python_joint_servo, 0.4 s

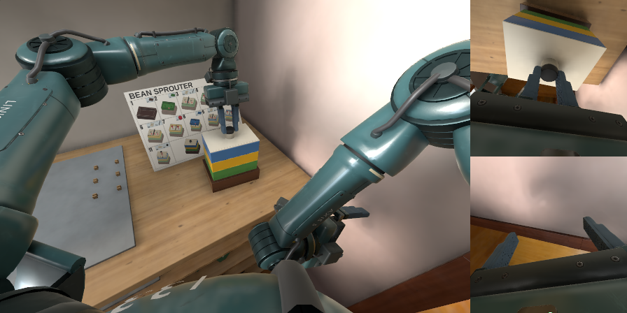R joints 108 -13 -139 118 -92 106 -101, 352 -170 93, 48 -82 -33, 38 -15 91, 110. L joints 104 26 -103 66 116 -93 75, 542 155 196, -17 -12 -98, 60 -80 -1, 26. Torso joints 353. Base. Camera 110 22 488, 72 19 -67, 26 -97 0
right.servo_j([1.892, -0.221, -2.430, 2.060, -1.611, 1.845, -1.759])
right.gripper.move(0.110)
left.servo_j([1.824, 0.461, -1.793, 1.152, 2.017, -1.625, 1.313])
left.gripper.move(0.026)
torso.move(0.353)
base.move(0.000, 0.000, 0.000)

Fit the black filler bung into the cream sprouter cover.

left.servo_j([1.822, 0.461, -1.793, 1.153, 2.015, -1.624, 1.314])
left.gripper.move(0.037)
